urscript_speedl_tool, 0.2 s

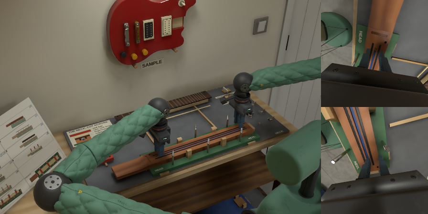R 339 1077 1418, 0 100 0, -44 0 90, 23. L -17 1070 1222, 0 100 0, -44 0 90, 26. Base. Camera 1150, -1 57 82, 100 1 0

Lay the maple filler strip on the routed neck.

speedl(in_tool([0.015, 0.203, 0.005, 0.00, 0.00, 0.00]), a=5) # right
rq_move(162) # right
speedl(in_tool([0.103, -0.024, -0.048, 0.00, 0.00, 0.00]), a=5) # left
rq_move(161) # left
set_base([0.000, 0.000, 0.00])
